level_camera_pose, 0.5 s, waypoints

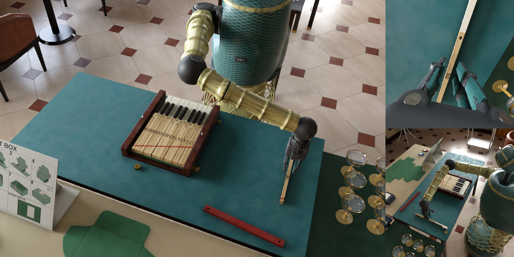R 437 1188 903, -1 100 0, 94 1 -35, 26. Base. Camera 2050, 2 73 68, 100 -2 0
R609797476499600500594501465026 B500500500

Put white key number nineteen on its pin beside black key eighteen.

R609806473499600500593501464026
